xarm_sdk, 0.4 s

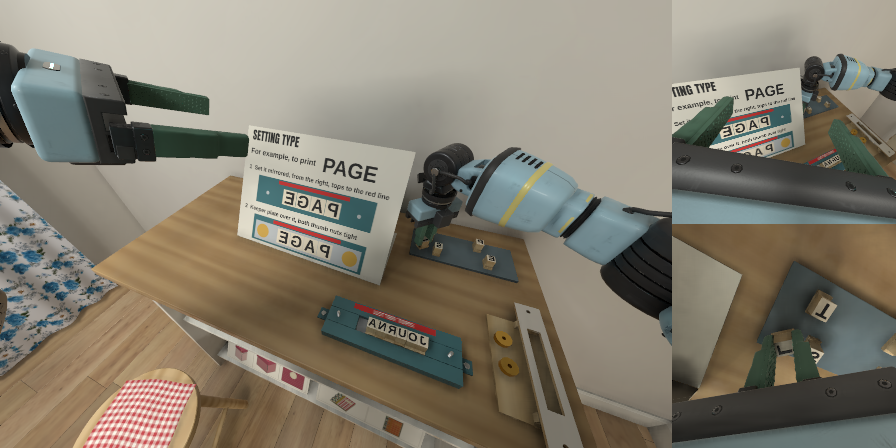R 632 -217 862, 1 -3 -100, 34 -94 3, 19. L 468 141 1196, 63 -71 -31, -77 -63 -11, 110. Base. Camera 214 2 1273, 75 2 -66, 2 -100 0
right.set_servo_cartesian([631.8, -217.0, 861.7, 178.5, 0.2, 19.8])
right.set_gripper_position(149)
left.set_servo_cartesian([467.8, 140.6, 1196.3, -160.9, -70.6, -68.9])
left.set_gripper_position(850)
base.move(0.0, 0.0, 0.0)

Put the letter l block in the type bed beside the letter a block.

right.set_servo_cartesian([616.8, -246.9, 911.5, 178.6, 0.2, 19.8])
right.set_gripper_position(118)
left.set_servo_cartesian([467.7, 140.3, 1196.4, -160.8, -70.6, -68.9])
base.move(0.0, 0.2, 0.0)
